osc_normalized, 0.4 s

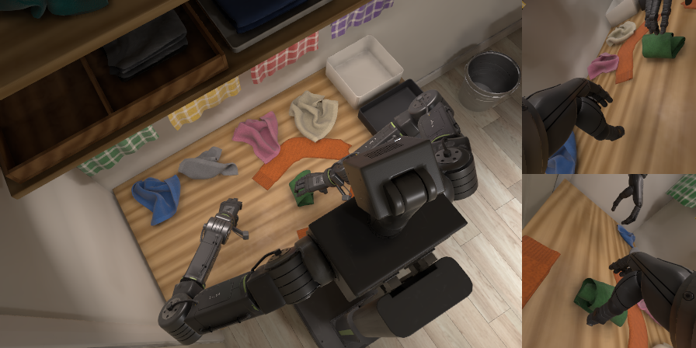R 337 -24 900, 7 8 -99, 46 88 10, 81, tips 13 -10 103, 18 88 105, 3 89 105, -10 90 102, -23 88 86. L 396 240 936, 0 0 -100, -76 65 0, 47, tips 13 -9 104, 18 -68 106, 3 -69 106, -11 -69 102, -23 -70 92. Base. Camera -42 253 2288, 36 -11 -93, -51 -85 -10

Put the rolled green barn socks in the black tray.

[0.171, 0.043, -0.116, -0.080, 0.067, 0.245, -1.00, 0.000, 0.000, 0.000, 0.000, 0.000, 0.000, 0.000, 0.000, 0.000, 0.000, 0.000, 0.000, 0.000, 0.000, 0.000, -0.006, 0.005, 0.000, -0.005, -0.007, 0.006, -0.16, 0.000, 0.000, 0.000, 0.000, 0.000, 0.000, 0.000, 0.000, 0.000, 0.000, 0.000, 0.000, 0.000, 0.000, 0.000, 0.000, 0.000, 0.000]
